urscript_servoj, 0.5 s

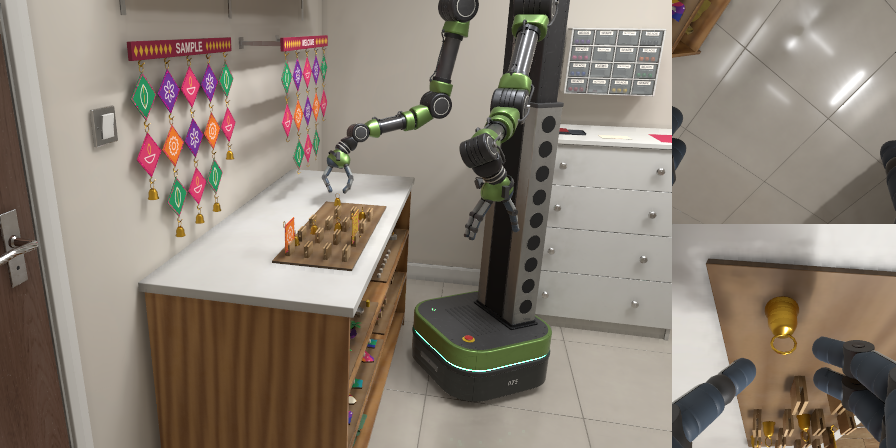R joints 2 5 75 10 -33 -153, 592 -169 832, 20 44 -88, -91 42 0, 38, tips 0 -28 146, 12 27 146, -12 27 147. L joints 41 32 52 -27 -114 -45, 442 594 900, 0 0 -100, -100 0 0, 126, tips 0 75 145, 12 -74 147, -12 -74 147. Torso joints 753. Base. Camera 1390 1824 1423, -35 -88 -32, -93 37 1
servoj([0.0429, 0.0867, 1.3114, 0.1819, -0.5719, -2.6742]) # right
rq_move(179) # right
set_thumb([0.000, -0.028, 0.146]) # right
set_index([0.012, 0.027, 0.146]) # right
set_middle([-0.012, 0.027, 0.147]) # right
servoj([0.7132, 0.5653, 0.8994, -0.4763, -1.9852, -0.7903]) # left
rq_move(0) # left
set_thumb([0.000, 0.075, 0.145]) # left
set_index([0.012, -0.074, 0.147]) # left
set_middle([-0.012, -0.074, 0.147]) # left
set_torso([0.753])
set_base([0.000, 0.000, 0.0000])

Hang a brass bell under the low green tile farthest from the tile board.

servoj([0.0421, 0.1318, 1.1341, 0.2282, -0.4408, -2.7267]) # right
rq_move(216) # right
set_thumb([0.000, -0.016, 0.146]) # right
set_index([0.012, 0.020, 0.146]) # right
set_middle([-0.012, 0.018, 0.147]) # right
servoj([0.7136, 0.5645, 0.9013, -0.4764, -1.9858, -0.7911]) # left
set_base([0.000, 0.000, -0.0003])
